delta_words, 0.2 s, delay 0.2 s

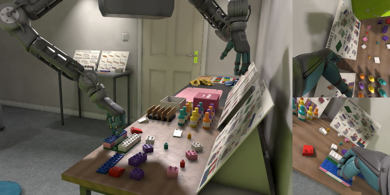R -111 340 886, 4 100 -2, 91 -4 -40, 4, tips 14 37 124, 23 55 125, 6 57 125, -10 40 66. L 346 83 997, -16 89 43, -30 -46 83, 96, tips 15 12 123, 21 -106 124, 4 -106 125, -13 -107 122. Base. Camera 390, 0 22 97, 100 -2 0

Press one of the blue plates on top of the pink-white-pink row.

R left 2 down 6 tipaway 0 close 4t502512496i499496499m500495498r500500495 L right 1 up 1 away 1 tipaway 0 B500500500
